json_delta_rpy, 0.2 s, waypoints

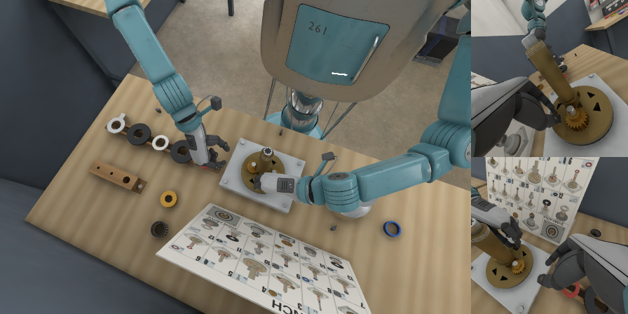R 443 -164 112, -35 47 -81, 93 11 -34, 12, tips 15 27 125, 15 66 125, 6 43 74. L 464 -33 70, -9 -28 -96, -31 92 -24, 5, tips 15 -34 124, 15 -63 126, 7 -44 70. Base. Camera 643 -20 725, -32 -17 -93, -39 92 -4

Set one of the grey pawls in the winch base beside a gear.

{"right": {"position": {"x": 0.0, "y": 0.1, "z": 0.0}, "thumb": {"thumb_x": 0.1, "thumb_y": -0.3, "thumb_z": 0.0}, "index": {"index_x": 0.3, "index_y": -0.7, "index_z": -0.1}, "middle": {"middle_x": -0.1, "middle_y": -0.1, "middle_z": -0.3}}, "left": {"position": {"x": 0.5, "y": 0.8, "z": -3.0}, "rotation": {"roll": 0.4, "pitch": 1.0, "yaw": 0.0}, "grip": 0.00, "thumb": {"thumb_x": 0.1, "thumb_y": -3.4, "thumb_z": -0.8}, "index": {"index_x": 0.1, "index_y": 2.8, "index_z": -0.7}, "middle": {"middle_x": -0.1, "middle_y": 0.1, "middle_z": -0.2}}, "base": {"forward": -0.1, "left": -0.1, "turn_left": 0.0}}
